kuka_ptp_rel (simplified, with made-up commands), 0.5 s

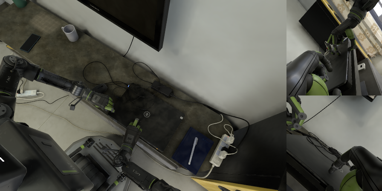R joints 51 36 -119 113 -45 -70 113, 383 -48 44, 52 23 -82, 75 32 57, 39, tips 17 17 108, 21 59 126, 4 83 125, -10 40 66, -22 39 60. L joints 49 58 -101 99 13 24 34, 359 114 43, 16 -53 -83, -26 79 -55, 24, tips 16 -20 106, 17 -74 107, 6 -44 75, -10 -40 66, -21 -39 60. Torso joints 227. Camera 257 -230 1029, 28 25 -93, 67 -74 0

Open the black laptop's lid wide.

R: PTP_REL {A1 -0.11, A2 -0.21, A3 0.11, A4 0.10, A5 0.13, A6 -0.20, A7 -0.27}
R: GRIP(36.4)
L: PTP_REL {A1 -0.33, A2 -1.11, A3 0.45, A4 -0.10, A5 0.22, A6 -1.03, A7 -0.19}
L: GRIP(24.5)
